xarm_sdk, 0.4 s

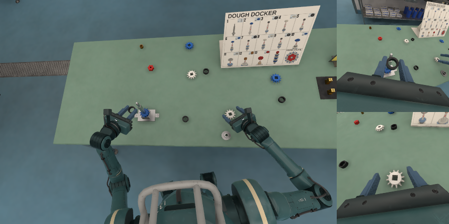R 447 -329 43, 75 24 -61, 30 -95 -1, 75. L 526 139 241, 66 -51 -55, -62 -79 -1, 32. Base. Camera 184 -68 1074, 33 5 -94, -23 -97 -13
right.set_servo_cartesian([446.8, -329.3, 43.1, -179.4, -52.3, 16.8])
right.set_gripper_position(578)
left.set_servo_cartesian([526.2, 139.4, 241.4, -178.9, -56.7, -39.1])
left.set_gripper_position(250)
base.move(0.0, 0.0, 0.0)

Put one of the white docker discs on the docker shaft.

left.set_servo_cartesian([539.9, 131.1, 241.4, -178.1, -56.4, -39.7])
left.set_gripper_position(0)
base.move(-0.2, -0.1, 0.0)
